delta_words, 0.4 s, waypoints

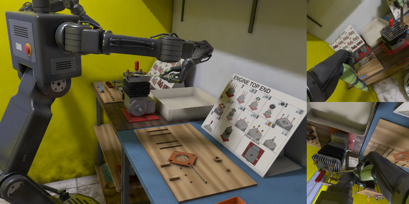R 57 314 1188, -99 14 2, 14 99 -10, 0, tips 16 43 123, 17 52 124, 7 45 63, -10 43 55, -22 42 51. L -319 203 1456, -1 100 0, -93 -1 -36, 72, tips 15 12 123, 15 -105 124, 6 -44 75, -10 -40 66, -21 -39 60. Base. Camera 559, 2 35 94, 100 -4 0

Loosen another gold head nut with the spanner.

R away 11 tipaway 0 open 1t507531483i507472484m500500499r500499501l501500500 L left 1 tipaway 0 close 1t500500500i500500500m501500500r499500500l500500501 B500500500
